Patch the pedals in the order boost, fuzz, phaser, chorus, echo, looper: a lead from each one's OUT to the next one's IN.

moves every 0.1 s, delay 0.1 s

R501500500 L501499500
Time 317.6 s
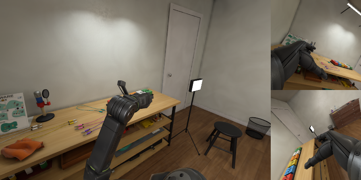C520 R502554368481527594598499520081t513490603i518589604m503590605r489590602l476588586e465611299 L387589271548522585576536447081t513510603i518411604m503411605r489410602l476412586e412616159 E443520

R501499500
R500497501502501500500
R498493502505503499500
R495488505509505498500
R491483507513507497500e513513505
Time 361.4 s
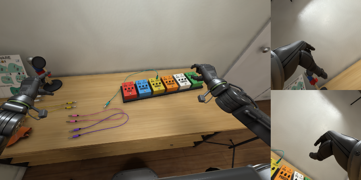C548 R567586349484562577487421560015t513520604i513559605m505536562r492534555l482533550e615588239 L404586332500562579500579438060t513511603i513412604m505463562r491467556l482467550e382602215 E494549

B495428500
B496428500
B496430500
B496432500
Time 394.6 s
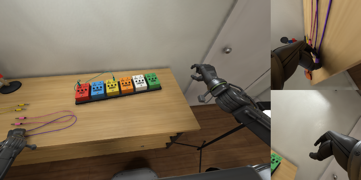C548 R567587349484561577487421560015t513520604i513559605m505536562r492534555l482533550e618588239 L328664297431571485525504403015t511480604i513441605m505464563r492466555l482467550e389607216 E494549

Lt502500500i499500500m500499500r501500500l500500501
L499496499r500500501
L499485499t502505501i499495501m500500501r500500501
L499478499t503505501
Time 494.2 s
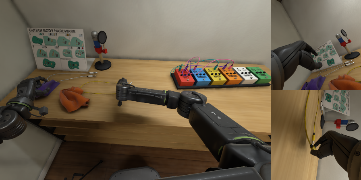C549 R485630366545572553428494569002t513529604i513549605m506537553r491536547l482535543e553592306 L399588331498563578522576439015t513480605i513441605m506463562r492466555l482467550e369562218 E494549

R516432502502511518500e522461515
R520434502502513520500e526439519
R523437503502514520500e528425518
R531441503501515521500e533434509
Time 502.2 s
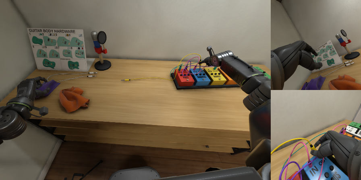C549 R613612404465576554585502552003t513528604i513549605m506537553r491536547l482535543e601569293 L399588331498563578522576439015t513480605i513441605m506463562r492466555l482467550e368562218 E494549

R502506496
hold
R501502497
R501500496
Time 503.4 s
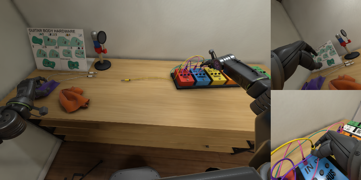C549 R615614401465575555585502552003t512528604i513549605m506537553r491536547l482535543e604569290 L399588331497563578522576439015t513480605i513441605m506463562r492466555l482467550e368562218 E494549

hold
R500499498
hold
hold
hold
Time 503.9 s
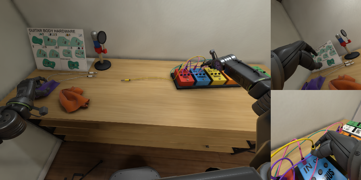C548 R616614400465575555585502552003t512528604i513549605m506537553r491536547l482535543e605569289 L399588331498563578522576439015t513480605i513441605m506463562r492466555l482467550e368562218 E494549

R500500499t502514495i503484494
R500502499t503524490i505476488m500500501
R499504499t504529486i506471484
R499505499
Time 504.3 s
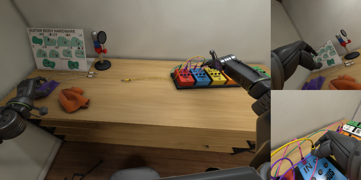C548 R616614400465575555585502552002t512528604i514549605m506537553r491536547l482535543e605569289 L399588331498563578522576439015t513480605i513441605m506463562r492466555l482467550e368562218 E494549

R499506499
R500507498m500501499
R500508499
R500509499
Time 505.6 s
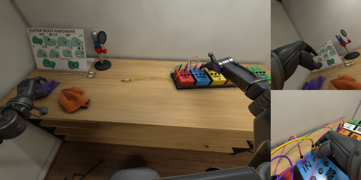C548 R616617400465575556585502552001t512529604i514549606m506538553r491536547l482535543e604571290 L399588331498563578522576439015t513480605i513441605m506463562r492466555l482467550e368562219 E494549

R499499499t500494501i499506500m500499506r500498507l501498506
R499494499500499500500t500493501i499506500
R500488498t500494501i499505500r500500504
R500484498501498499500t500498500i499502500m500500502r500500502
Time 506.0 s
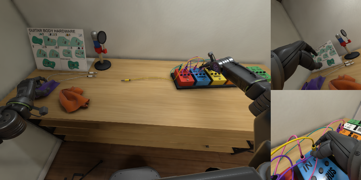C549 R615617400464575555585502553009t513524605i513555605m506536559r491534554l482533549e604571289 L399588331497563578522576439015t513480605i513441605m506463562r492466555l482467550e368562218 E494549

R500484498l500500501
Ri500499500m499500502
R500494499m499500502
hold
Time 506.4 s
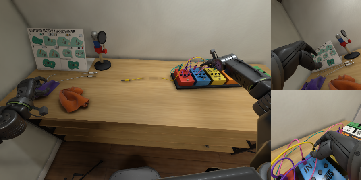C548 R615613400464575555584501554010t513523605i512556605m505536561r491534556l482533550e605569289 L399588331498563578522576439015t513480605i513441605m506463562r492466555l482467550e368562218 E494549

hold
hold
R500500499500499500500t500503500i500497500
R500500500t500505500i500494500
hold
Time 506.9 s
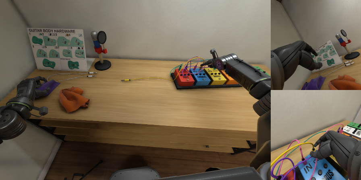C548 R615612400464575555584501555007t513525605i513554606m505536562r491534556l482533550e605569289 L399588331498563578522576439015t513480605i513441605m506463562r492466555l482467550e368562218 E494549

R500500500t500505500i501494500
Rt500504500i501494500
Rt500504500i501494500
R499501499t500505500i501494499
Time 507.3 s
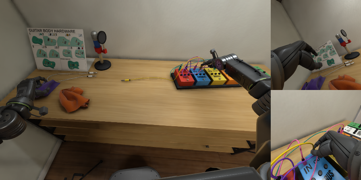C548 R615613400464575555584501555000t513530605i514548606m505536562r491534556l482533550e605569289 L399588331498563578522576439015t513480604i513441605m506463562r492466555l482467550e368562218 E494549

R499502499t500502499i500496498
R499504499t500507497i501491496m500500499r500500499l500500499
R499506499t501512495i502486494m501500497r500500497l500500498
R499508500t501515494i503484493l501500498
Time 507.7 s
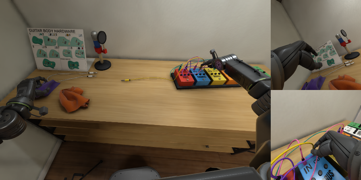C548 R615613401464575555584501555000t513531604i514546605m505536562r491534555l482533550e605569289 L399588331498563578522576439015t513480605i513441605m506463562r492466555l482467550e368562218 E494549

R499510500i503485494m500500497l501500498
R499512500m500500497r500500498l501501498
R499513500r500500498
R500513501m500500497r500500498l500500498
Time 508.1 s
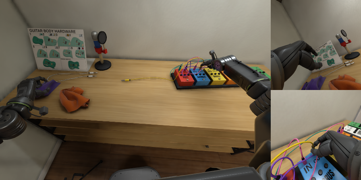C548 R616614401464575555584500555000t516533603i519547606m505537558r492534552l482534547e605570290 L399588331498563578522576439015t513480605i513441605m506463562r492466555l482467550e368562219 E494549

R500513501
Rm500500497r500500498l500500498
hold
R500512502
Rm500501499r500501498l500501498
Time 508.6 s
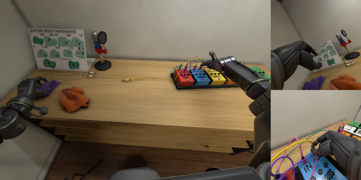C548 R616614401463574556584500555000t517534603i520547606m505537554r492534549l482534545e605571291 L399588331498563578522576439015t513480605i513441605m506463562r492466555l482467550e369562220 E494549

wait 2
R500513502
R500514502
R499515502m500500499r500501499
R499516503
hold
R500516503
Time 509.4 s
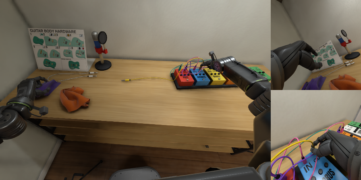C548 R616615402463574556584500555000t517534603i520547606m505537553r492535547l482535543e605571291 L399588331498563578522576439015t513480605i513441605m506463562r492466555l482467550e369562220 E494549

hold
hold
Rt497509497r500501500
hold
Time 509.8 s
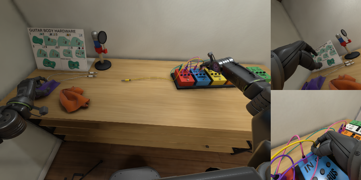C548 R615617402463575555584500555000t517536602i519543605m505537552r492535547l482535543e604572291 L399588331498563578522576439015t513480605i513441605m506463562r492466555l482467550e369562219 E494549

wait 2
Rt497507497i497489495m500500501
R501504498t496498500i496497498m500499504r500499503l500500502
R501503498t496489501i496509500m500499508r500498507l501498506
Rt497485502i498514501m500500507r500498505
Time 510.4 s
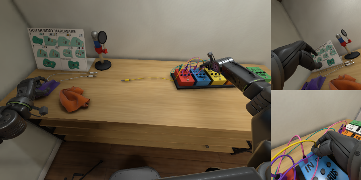C548 R615617402463575555583500555000t515535603i515544605m505537555r492536548l482535544e603572291 L399588331498563578522576439015t513480605i513441605m506463562r492466555l482467550e369562219 E494549

R502502497t498487502i498516501m500500505l500499503
Ri497513500m500500503r500500502l500500501
R499497499t500497500i498504499m500500502l500500502
R498496499i499499500l500500501
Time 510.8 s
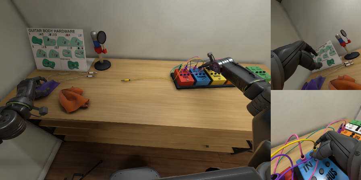C548 R614618401464575555584501555014t513521605i513560605m505536561r492534553l482533548e603572290 L399587331497563578522576439015t513480605i513441605m506463562r492466555l482467550e368562218 E494549

R499492499r500500502l500500501
R501488498
R502483497i500498500l500500501
R502481497i500499500
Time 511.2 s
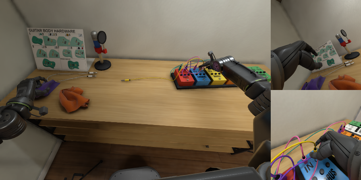C549 R615615401464576555584501555014t513521604i513558605m505537562r492534555l482533550e604571290 L399588331498563578522576439015t513480605i513441605m506463562r492466555l482467550e368562218 E494549

R502481497e504491498
R501484498e503490498
R501489498
hold
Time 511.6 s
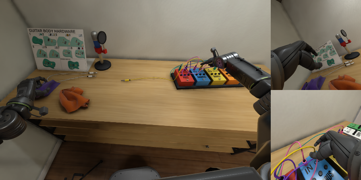C548 R615610401464575555584501555014t513521604i513558606m505537562r492534556l482533550e605568289 L399588331498563578522576439015t513480605i513441605m506463562r492466555l482467550e368562218 E494549

hold
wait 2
R500502499
R500504499
R500506499
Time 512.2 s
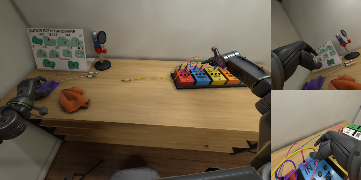C548 R615609400464575555584501555014t513521604i513558606m505537562r492534556l482533550e606567289 L399588331498563578522576439015t513480605i513441605m506463562r492466555l482467550e368562218 E494549

R500505499
hold
hold
R500500499
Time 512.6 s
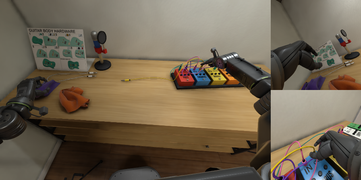C548 R615611400464575555584501555014t513521604i513558606m505537562r492534556l482533550e605568289 L399588331498563578522576439015t513480605i513441605m506463562r492466555l482467550e368562218 E494549

hold
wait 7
R501489496t500499500i500501500
R502477492501499499500
R504463480502498499500
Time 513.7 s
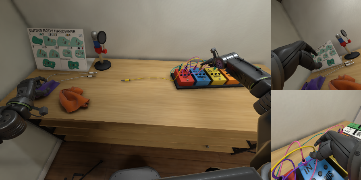C549 R615611400464576554584501555014t513521604i513558606m505537562r492534556l482533550e605568289 L399588331498563578522576439015t513480605i513441605m506463562r492466555l482467550e368562218 E494549

R500458469503496497500
R484467462506492494500
R464481460509488491500
R448494461511484489500
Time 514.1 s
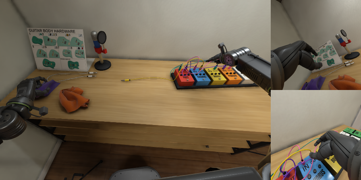C548 R614598391464575556581494559015t513520604i513559606m505537562r492534556l482533550e616563275 L399588331498563578522576439015t513480605i513441605m506463562r492466555l482467550e368562218 E494549

R440500463513482489500
R438502464513481488500
R438503464513481488500
R439503464513481488500
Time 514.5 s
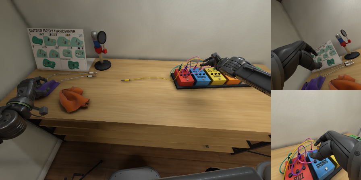C548 R598598381464572559568477569015t513520604i513559606m505537562r492534556l482533550e620562267 L399588331498563578522576439015t513480604i513441605m506463562r492466555l482467550e368562219 E494549

R440503464513481488500
R440503464514482488500
R440503464514482488500
R440503464514481488500
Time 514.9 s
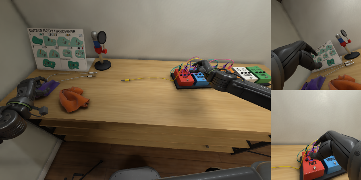C548 R575598368462568562546456577015t513520604i513559606m505537562r492534556l482533550e622563262 L399588331498563578522576439015t513480605i513441605m506463562r492466555l482467550e368562219 E494549

R440503464513481488500e499505501
R440503464513481488500e498507504 Le501503500
R440503464513482488500e496509508
R440503464513482488500
